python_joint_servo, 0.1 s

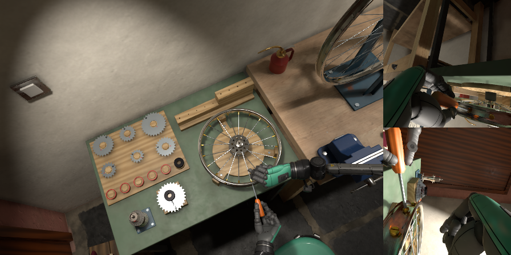R joints 57 48 -79 98 2 9 2, 554 -24 147, 83 37 -42, -25 92 31, 0, tips 21 44 80, 17 48 125, 6 44 75, -10 40 66, -23 39 60. L joints 6 38 -48 112 3 -14 -113, 444 18 58, 92 -36 18, 10 64 76, 11, tips 14 -32 124, 23 -59 125, 6 -57 125, -10 -43 56, -22 -42 50. Torso joints 332. Base. Camera 387 207 1181, 39 -13 -91, -54 -83 -11
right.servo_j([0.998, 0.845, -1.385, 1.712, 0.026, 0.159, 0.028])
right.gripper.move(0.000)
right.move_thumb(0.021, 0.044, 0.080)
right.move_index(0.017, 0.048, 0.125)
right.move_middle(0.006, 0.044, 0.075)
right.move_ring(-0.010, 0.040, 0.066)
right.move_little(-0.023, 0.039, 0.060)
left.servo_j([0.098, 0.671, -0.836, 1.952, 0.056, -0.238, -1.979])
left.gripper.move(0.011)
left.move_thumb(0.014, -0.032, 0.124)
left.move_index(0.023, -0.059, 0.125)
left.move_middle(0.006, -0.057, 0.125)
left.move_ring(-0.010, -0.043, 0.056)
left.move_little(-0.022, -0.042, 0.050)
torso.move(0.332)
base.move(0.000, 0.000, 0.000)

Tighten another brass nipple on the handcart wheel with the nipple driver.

right.servo_j([1.000, 0.847, -1.386, 1.715, 0.027, 0.158, 0.030])
right.move_index(0.017, 0.048, 0.124)
right.move_ring(-0.010, 0.040, 0.067)
left.servo_j([0.017, 0.532, -0.795, 2.009, -0.253, -0.585, -2.165])
left.gripper.move(0.000)
left.move_thumb(0.016, -0.051, 0.117)
left.move_index(0.021, -0.045, 0.120)
left.move_middle(0.006, -0.050, 0.122)
